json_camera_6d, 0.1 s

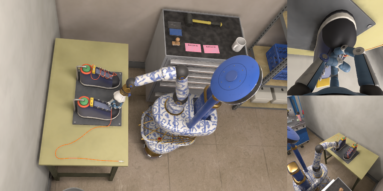R -224 74 2026, -58 62 53, 15 72 -67, 12, tips 0 28 101, 7 1 134, -7 0 134. Base. Camera 1962, 17 -43 -89
{"arm": {"position": [-0.224, 0.074, 2.026], "rotation": [0.798, 0.310, 0.517, 0.154, 0.724, -0.672], "gripper": 0.012, "thumb": [0.000, 0.028, 0.101], "index": [0.007, 0.001, 0.134], "middle": [-0.007, 0.000, 0.134]}, "base": [0.000, 0.000, 0.000]}

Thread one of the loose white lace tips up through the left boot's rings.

{"arm": {"position": [-0.223, 0.069, 2.029], "rotation": [0.799, 0.309, 0.516, 0.153, 0.724, -0.672], "gripper": 0.000, "thumb": [0.000, 0.028, 0.101], "index": [-0.003, -0.001, 0.128], "middle": [0.004, -0.001, 0.127]}, "base": [0.000, 0.000, 0.000]}
